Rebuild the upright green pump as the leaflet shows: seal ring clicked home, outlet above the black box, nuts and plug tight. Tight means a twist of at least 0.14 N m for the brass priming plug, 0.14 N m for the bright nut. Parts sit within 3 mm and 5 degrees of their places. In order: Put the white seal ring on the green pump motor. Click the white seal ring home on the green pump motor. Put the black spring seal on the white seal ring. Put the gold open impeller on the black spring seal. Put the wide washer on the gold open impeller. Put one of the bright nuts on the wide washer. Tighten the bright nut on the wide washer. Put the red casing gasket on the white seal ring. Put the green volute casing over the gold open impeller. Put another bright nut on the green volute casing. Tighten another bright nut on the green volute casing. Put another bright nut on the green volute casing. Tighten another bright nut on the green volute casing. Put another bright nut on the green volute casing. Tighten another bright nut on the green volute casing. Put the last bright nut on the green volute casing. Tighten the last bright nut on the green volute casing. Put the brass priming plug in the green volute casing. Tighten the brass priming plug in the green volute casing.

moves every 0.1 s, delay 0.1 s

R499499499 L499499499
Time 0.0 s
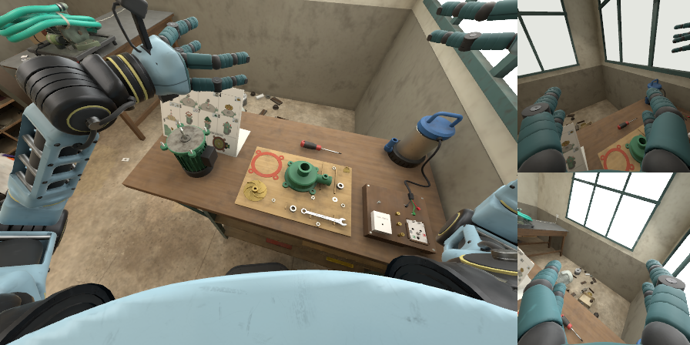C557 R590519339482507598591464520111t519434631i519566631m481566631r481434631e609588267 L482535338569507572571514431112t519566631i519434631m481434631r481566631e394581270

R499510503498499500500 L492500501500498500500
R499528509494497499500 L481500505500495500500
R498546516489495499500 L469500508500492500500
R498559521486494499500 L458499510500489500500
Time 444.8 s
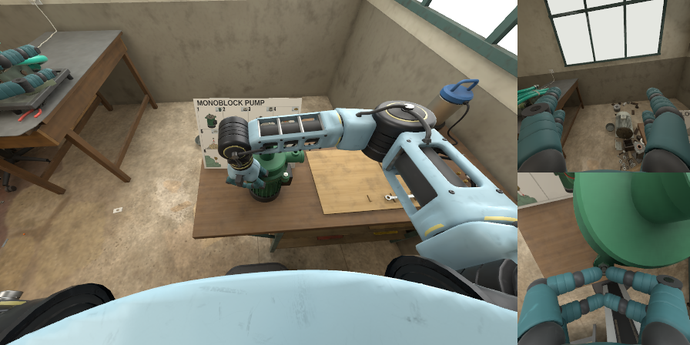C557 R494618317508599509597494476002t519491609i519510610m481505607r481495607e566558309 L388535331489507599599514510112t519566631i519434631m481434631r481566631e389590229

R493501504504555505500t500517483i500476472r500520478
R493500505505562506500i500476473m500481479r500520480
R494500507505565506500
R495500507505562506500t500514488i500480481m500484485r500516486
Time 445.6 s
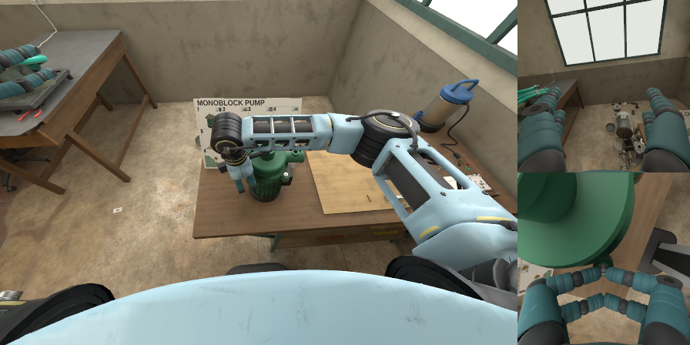C557 R490618320509599509533505406003t519490609i519509609m481506608r481494607e562562309 L388535331489507599599514510112t519566631i519434631m481434631r481566631e389590229

R506500492496447496500t500498500
R508500491495439495500i500501500m500503501r500497501
R509500492495436494500m500504501r500497502
R510499494495438494500t500505500i500495500m500497502r500502503
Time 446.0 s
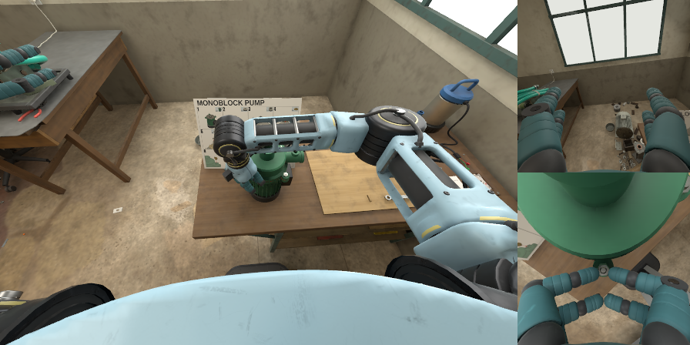C557 R492618317508599509582499443009t519487609i519513609m481509607r481491607e564559309 L388535331489507599599514510112t519566631i519434631m481434631r481566631e389590229

R508499496496455496500m500497502
Rt500505500i500495500m500496501r500504501
R503500499499489499500t500501499i500499499m500501500r500501500
R502501499500499500500t500506494i500489491m500491492r500509492
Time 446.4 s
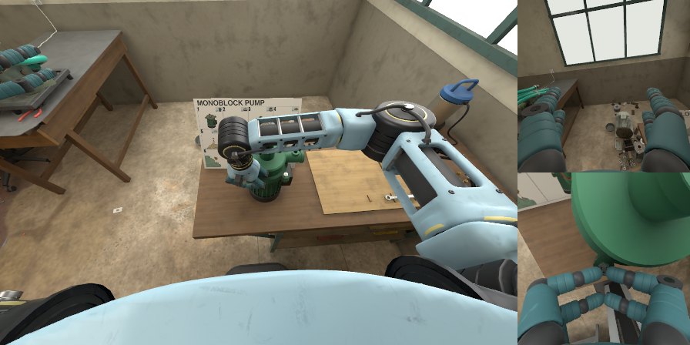C557 R494618317508599509597494478003t519491610i519510610m481507609r481493609e566557309 L388535331489507599599514510112t519566631i519434631m481434631r481566631e389590229

R499501500501518502500t500512488i500481481m500483482r500517482
R495500502503539504500t500516484i500477473m500479476r500521476
R493500503504554505500m500480478r500519478
R493500505505562506500i500477474m500481480r500519479
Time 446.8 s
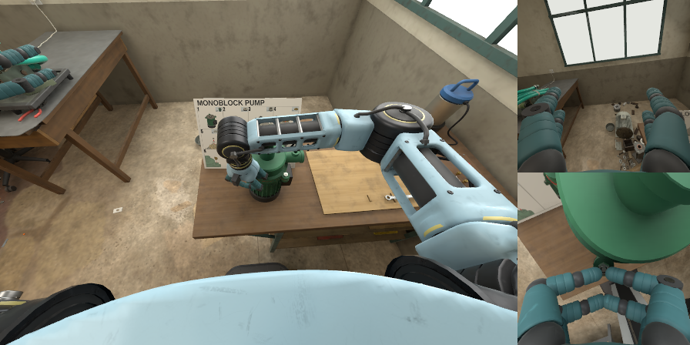C557 R493618317508599509587497451002t519491609i519510609m481504606r481495606e565559309 L388535331489507599599514510112t519566631i519434631m481434631r481566631e389590229

R494500507505564506500
R495500508506562506500t500513488i500481481m500485485r500515485
R498500506504546504500t500505497i500493495m500494496r500506496
R500500502502524502500t500499500i500501500m500501500r500499500
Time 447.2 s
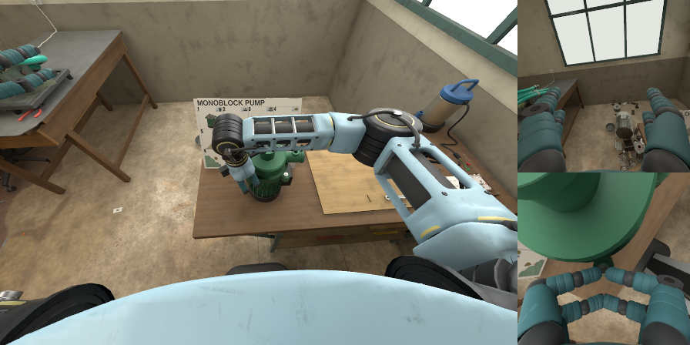C557 R491618320508599509539505408003t519490609i519509609m481505606r481495607e562561309 L388535331489507599599514510112t519566631i519434631m481434631r481566631e389590229

R502500498500492500500t500497500i500503501m500503500r500497500
R504500494498465497500
R506500492496446496500t500498500
R508499491495438494500i500502500
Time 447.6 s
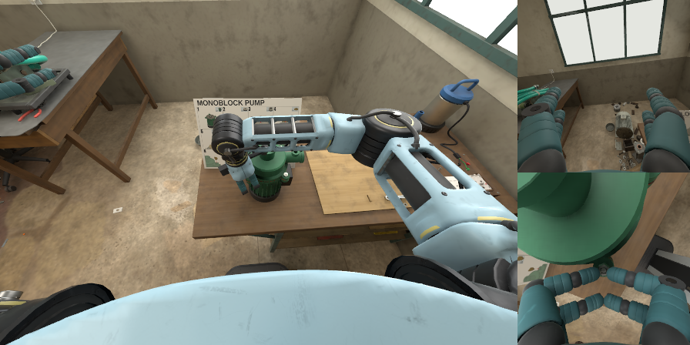C557 R491619319508599509558503419008t519488609i519512609m481508607r481492607e563560309 L388535331489507599599514510112t519566631i519434631m481434631r481566631e389590229

R509499492495435494500i500501500m500503501r500497501
R510499494495438494500t500505500i500495500m500497503r500503502
R508500496496455496500i500495500m500497502r500503502
Rt500505500i500495500
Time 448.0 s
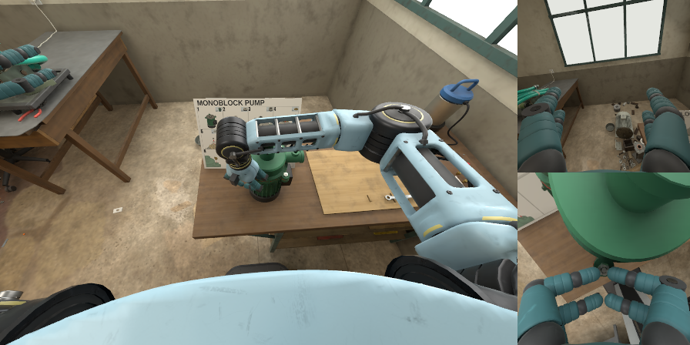C557 R493618317508599509596495471003t519490609i519510610m481507609r481493609e565557309 L388535331489507599599514510112t519566631i519434631m481434631r481566631e389590229

R503500498499489499500t500501499i500499499m500500499r500500499
R502501499500499500500t500507494i500489491m500491492r500509492
R499501500501519502500t500512488i500481480m500482482r500517482
R496501501503536503500t500516484i500476473m500479476r500521476
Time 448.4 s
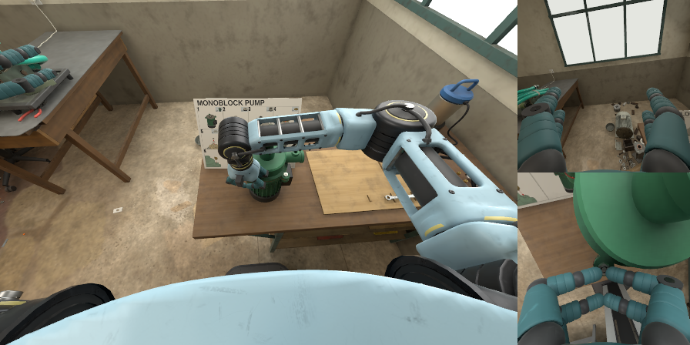C557 R494618317508599509597494476003t519491609i519510609m481505607r481495607e566557309 L388535331489507599599514510112t519566631i519434631m481434631r481566631e389590229

R496500501503535503500m500480478r500520478
R498500501
hold
R501500499500504501500
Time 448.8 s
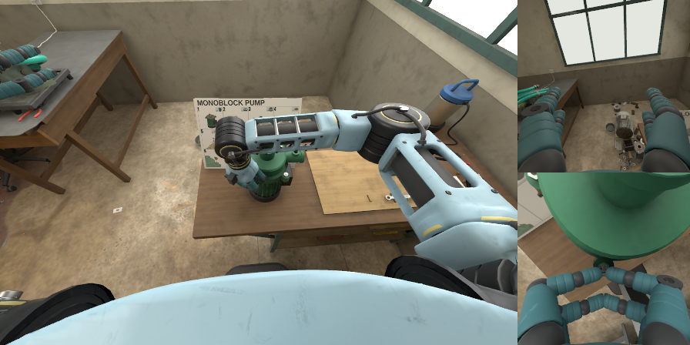C557 R493618317509599509586497449002t519491609i519510609m481504607r481495607e564558309 L388535331489507599599514510112t519566631i519434631m481434631r481566631e389590229

R501500499
hold
R501500499501503501500
R499500501502520502500
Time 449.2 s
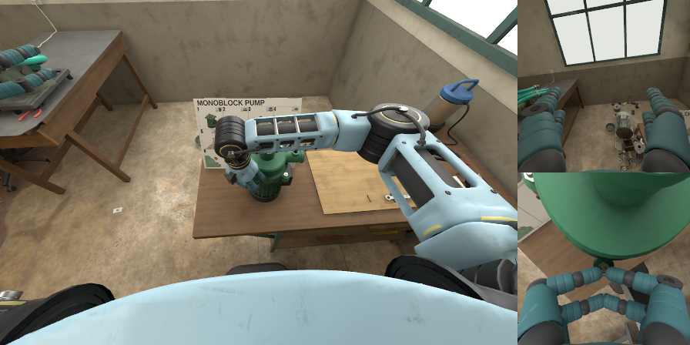C557 R492618317509599509585497447002t519491609i519510609m481504607r481495607e564559309 L388535331489507599599514510112t519566631i519434631m481434631r481566631e389590229

R497500503504539504500
R495500506505554505500
R496500507505558506500t500514488i500480481m500484485r500516485
R498500506504545505500t500505496i500492494m500494495r500506495
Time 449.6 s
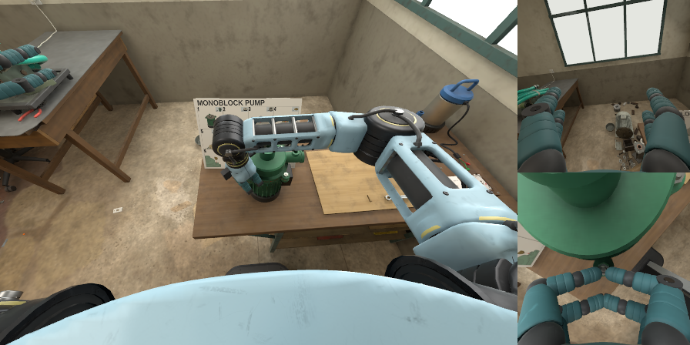C557 R491618319509599509551503414002t519490609i519509609m481504607r481495607e563561309 L388535331489507599599514510112t519566631i519434631m481434631r481566631e389590229

R500500502502523503500t500499500i500501500m500501500r500499500
R502500498500492500500t500497500i500504501m500503500r500497500
R504500494498465497500i500504501
R506500492496447495500
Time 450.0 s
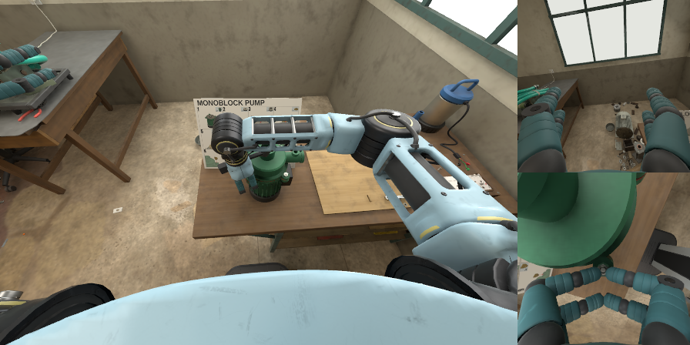C557 R491618320508599509539505408006t519489609i519511609m481507608r481493607e562561309 L388535331489507599599514510112t519566631i519434631m481434631r481566631e389590229

R508500491495438494500i500501500m500503500r500497500
R509499492495436494500m500504501r500497501
R510499494495438494500t500505500i500495500m500497502r500503502
R508499496496455496500m500496502r500503502
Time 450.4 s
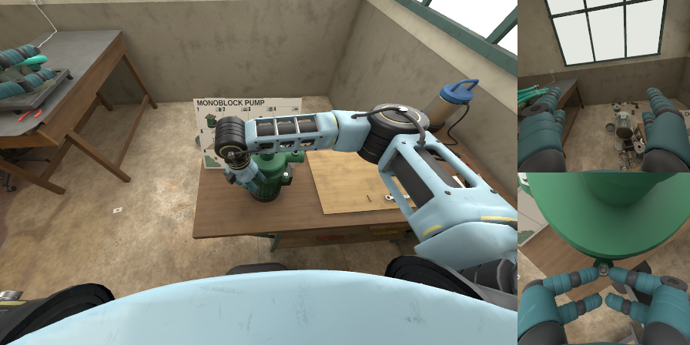C557 R493619317508599510591496458007t519488610i519512609m481510608r481490608e565558309 L388535331489507599599514510112t519566631i519434631m481434631r481566631e389590229

Rt500506500i500495500m500496501r500504501
R503500499499489499500t500503497i500495496m500497497r500503497
R502501499500499500500t500503497m500497496r500504496
R499501500501518502500t500505496i500492494m500495496r500506496
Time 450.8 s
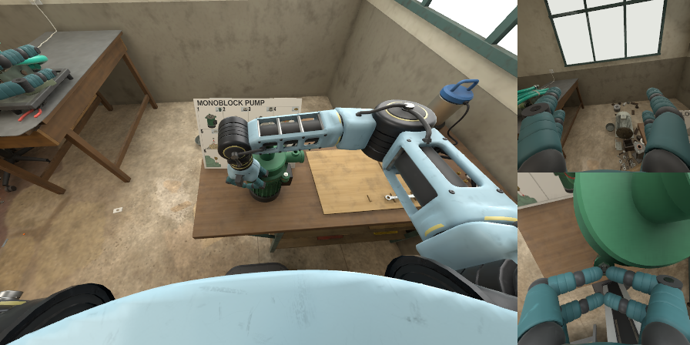C557 R494618317508599509598494480003t519491610i519510610m481506609r481493609e566557309 L388535331489507599599514510112t519566631i519434631m481434631r481566631e389590229

R495501502503539504500m500494497
R493501503504554505500
R493500505505562506500t500506496i500491494m500493496r500506496
R494500507505565506500
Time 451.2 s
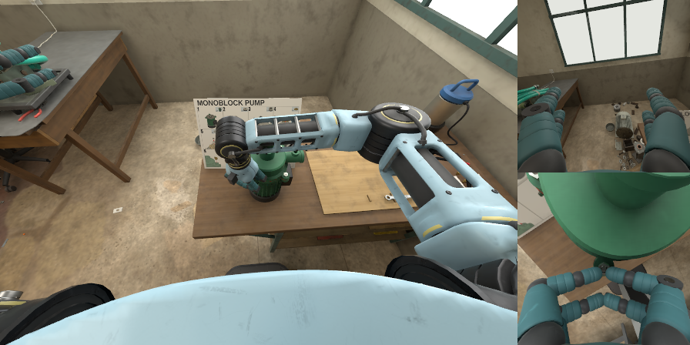C557 R492618318508599509583498444003t519491609i519510609m481506608r481494608e564558309 L388535331489507599599514510112t519566631i519434631m481434631r481566631e389590229

R496500507505563506500t500505497i500492495m500495496r500506496
R498500506504547505500t500502499i500497499m500498499r500502499
R500500502502524503500t500499500i500501500m500501500r500499500
R502500498500492500500t500497499i500504500m500504500r500497500
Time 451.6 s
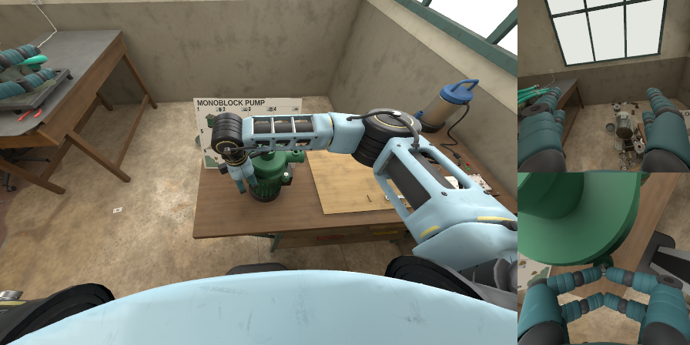C557 R491618320508599509533506406003t519490610i519510609m481506609r481493609e563561309 L388535331489507599599514510112t519566631i519434631m481434631r481566631e389590229

R504501494498465497500r500497499
R506500492496447495500t500497500i500503500
R508500491495438494500t500499500i500501500m500503500r500497500
R509499492495435494500i500499500m500503500r500497501
